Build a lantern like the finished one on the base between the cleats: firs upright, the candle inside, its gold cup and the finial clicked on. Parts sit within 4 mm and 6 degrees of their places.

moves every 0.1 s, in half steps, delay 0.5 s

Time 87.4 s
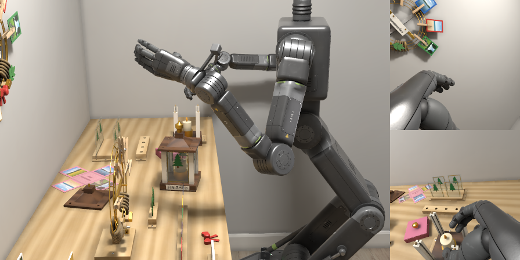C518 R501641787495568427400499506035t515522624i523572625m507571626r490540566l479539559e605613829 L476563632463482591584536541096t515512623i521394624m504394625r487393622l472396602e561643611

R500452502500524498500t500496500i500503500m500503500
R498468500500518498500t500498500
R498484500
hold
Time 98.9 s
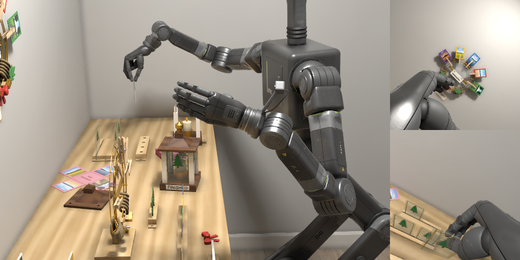C518 R440614766493598484400493502000t515539624i525551626m506553625r490543556l478542551e531604798 L505578565432482571563536569096t515512623i521394624m504394625r487393622l472396602e597656572

R584506519498504502500
R590514520498504502500
R580522516
R563528511500502500500t504518493
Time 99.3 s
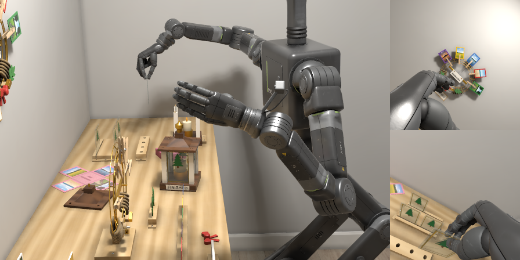C518 R453613768493599484400493502000t515539624i525550625m506553625r490543556l478542551e549582806 L505578566432483571563536569096t515512623i521394624m504394625r487393622l472396602e597656572

R540530506
R518528504
R504518501
R500506500
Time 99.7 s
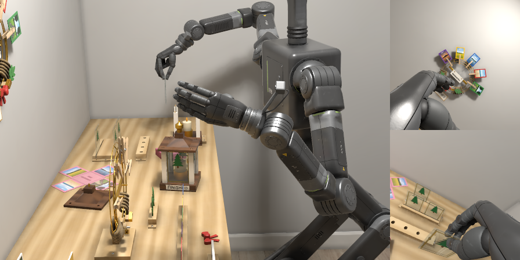C518 R471616772490598484401491505000t515539624i525550625m506553625r490543556l478542551e571559804 L505578565432482571563536569096t515512623i521394624m504394625r487393622l472396602e597656573

hold
hold
R498498498
Rt504518493i495489495
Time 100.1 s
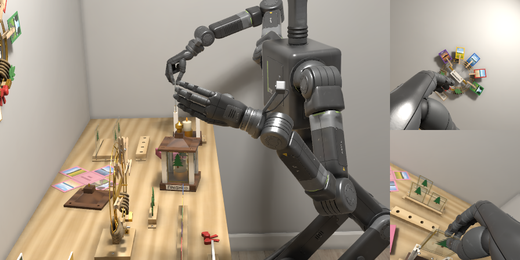C518 R479622773490598483401491505000t515539624i525551625m506553625r490543556l478542551e580555801 L505578565432482571563536569096t515512623i521394624m504394625r487393622l472396602e597656573

R496500497
R492500498
hold
Rt505518493i498489496m500493496
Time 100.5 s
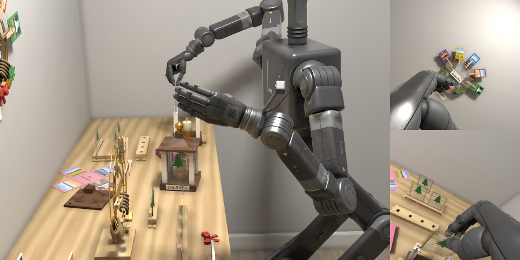C518 R479622774490598484401491505000t515539624i525551625m506553625r490543556l478542551e580555801 L505578565432482571563536569096t515512623i521394624m504394625r487393622l472396602e597656573

hold
hold
R498504498502502500500
R498508498504504499500
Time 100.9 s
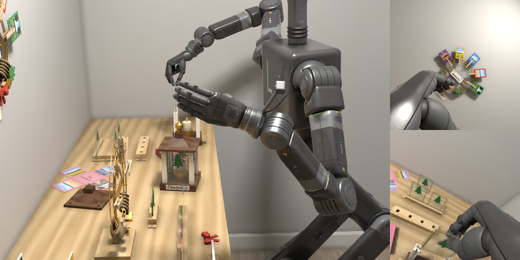C518 R479622773490598484401491505000t515539624i523551626m506553625r490543556l478542551e579555801 L505578565432482571563536569096t515512623i521394624m504394625r487393622l472396602e597656573

R498508498504504499500
R496508497
R498508498
R498508498
